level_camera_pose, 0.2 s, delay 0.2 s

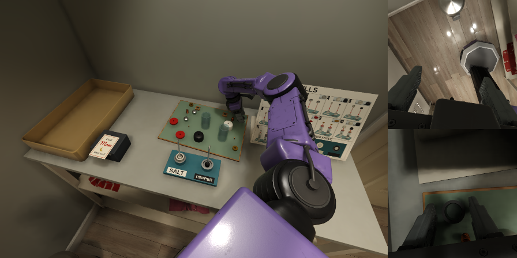R 254 647 637, 46 88 -11, -23 0 -97, 50. L -531 224 -147, 0 100 0, 73 0 69, 94. Base. Head -43 50. Camera 682, 0 76 65, 100 0 0
R564662409546588489477500403050 L367556213500600500573500569094 B500500500 E500500

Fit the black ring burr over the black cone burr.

R564662409546588489477500403027
